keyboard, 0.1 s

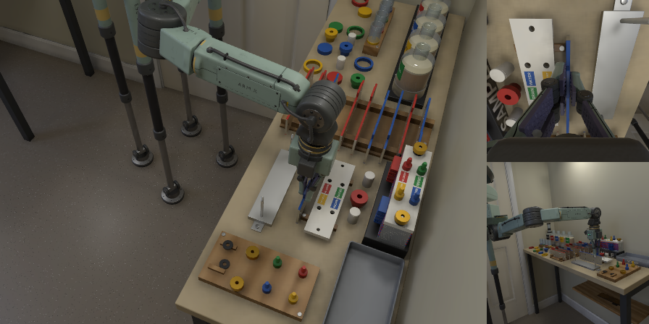R 130 818 576, 0 100 0, -92 0 40, 4. Base. Camera 889, -1 78 62, 100 1 0

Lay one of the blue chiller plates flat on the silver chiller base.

> r8 x4
